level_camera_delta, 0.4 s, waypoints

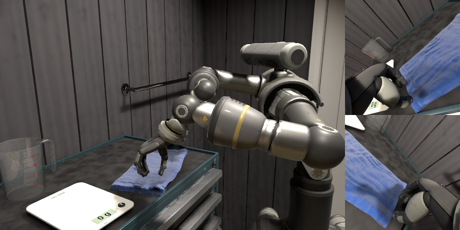R 13 329 1003, 0 100 0, -97 0 26, 27, tips 13 20 104, 18 59 105, 3 59 105, -11 59 102, -23 61 92. L -59 329 723, 0 100 0, 97 0 -26, 27, tips 13 -20 104, 18 -59 106, 3 -59 105, -10 -59 102, -23 -61 92. Camera 1353, -1 23 97, 100 2 0

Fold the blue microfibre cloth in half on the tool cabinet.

R531424570500500500501t500500500i500501500m500501500r500500500l500500499 L574424474500500500500t500500500i500500499m500500499r499500501l500500500
